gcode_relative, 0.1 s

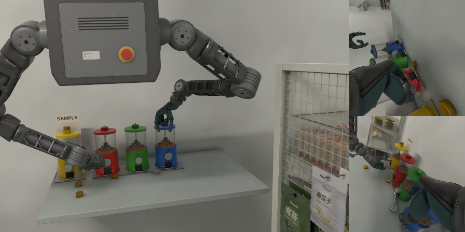R 400 -213 230, -18 3 -98, 56 82 -7, 30, tips 15 16 124, 15 77 125, 6 44 74, -10 40 66. L 349 131 78, 79 34 -51, -36 93 6, 16, tips 16 -25 124, 15 -68 125, 7 -44 63, -10 -43 56. Base. Camera -1067 -79 572, 97 -12 -19, -13 -99 -3

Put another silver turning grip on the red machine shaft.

T1 G91 G1 X-8.6 Y3.4 Z-13.1 A-0.6 B-0.8 C-6.4 S29.8
T2 G91 G1 X2.4 Y-15.1 Z1.3 A4.5 B-3.9 C-4.2 S0.5
